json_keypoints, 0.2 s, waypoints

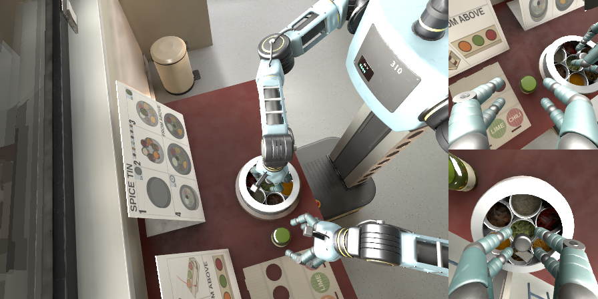R 459 106 90, 0 0 -100, 53 -85 0, 33, tips 19 -24 131, 19 25 131, -19 25 131, -19 -25 131. L 470 300 152, 46 -32 -82, -57 -82 1, 60, tips 19 38 131, 19 -38 131, -19 -38 131, -19 38 131. Base. Camera 632 345 910, -8 -42 -90, -94 33 -7
{"right": {"points": [458.8, 106.1, 210.4, 444.7, 128.4, 90.4, 472.9, 83.3, 90.5], "thumb": [18.5, -24.4, 131.0], "index": [18.6, 25.0, 130.8], "middle": [-18.6, 25.1, 131.1], "ring": [-18.6, -24.9, 131.2]}, "left": {"points": [414.0, 338.8, 250.7, 447.0, 266.7, 152.1, 492.4, 333.1, 151.5], "thumb": [18.6, 38.4, 131.3], "index": [18.6, -38.2, 131.1], "middle": [-18.6, -38.1, 131.3], "ring": [-18.6, 38.1, 131.1]}, "base": [0.0, 0.0, 0.000]}

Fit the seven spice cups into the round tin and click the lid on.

{"right": {"points": [458.6, 106.0, 212.6, 444.7, 128.1, 92.6, 472.5, 83.4, 92.7], "thumb": [18.5, -24.6, 130.9], "index": [18.6, 25.0, 130.7], "middle": [-18.6, 24.6, 131.0]}, "left": {"points": [413.9, 338.7, 250.6, 446.6, 266.4, 151.9, 492.5, 333.3, 151.5], "thumb": [18.6, 39.0, 131.3], "index": [18.6, -38.6, 131.1], "middle": [-18.6, -38.4, 131.3], "ring": [-18.6, 38.4, 131.1]}, "base": [-0.1, 0.1, 0.000]}
